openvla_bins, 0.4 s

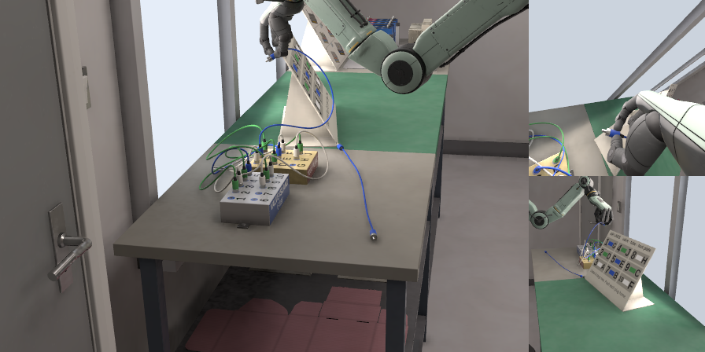R 32 -300 1938, 8 93 36, -36 -31 88, 0, tips 22 43 128, 28 68 131, 8 54 76, -14 52 67. Base. Camera 673, -4 -94 -35

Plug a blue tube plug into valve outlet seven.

67 139 75 153 60 64 0 129 129 128 128 128 128 128 128 128 128 128 128 128 128 128
